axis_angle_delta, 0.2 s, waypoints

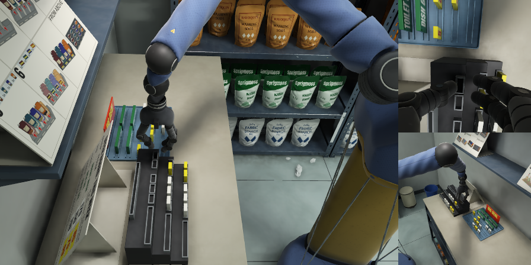R 203 -869 170, 1 -2 -100, -35 94 -2, 23, tips 0 -23 176, 15 22 178, -15 22 178. Base. Camera 947 -506 1037, -69 -20 -70, -32 95 5

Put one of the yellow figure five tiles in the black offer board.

position: -2.5 -4.9 -0.5; rotation: 0.68 0.40 -0.61 0.8; gripper: 2.3; thumb: 0.0 0.0 0.0; index: 0.0 0.0 0.0; middle: 0.0 0.0 0.0
base: 0.0 0.0 0.0
